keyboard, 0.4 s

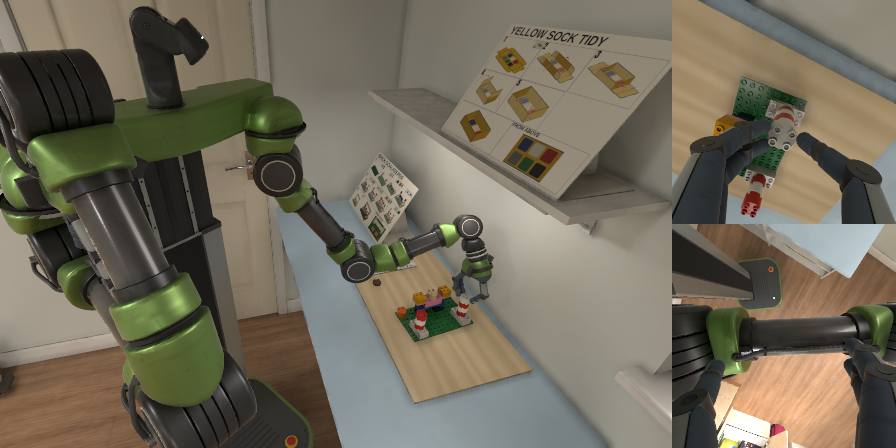R -304 305 380, 0 100 0, 76 0 -65, 126, tips 0 -75 146, 12 74 147, -12 74 147. L 432 800 851, -4 100 3, 59 5 -81, 28, tips 0 22 144, 12 -23 146, -12 -23 147. Base. Camera 1699, 1 54 84, 100 -2 0

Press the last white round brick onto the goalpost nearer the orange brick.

L> a38 r22 w43 q5 z25 thumb 0 12 1 index 0 -11 0 middle 0 -11 0
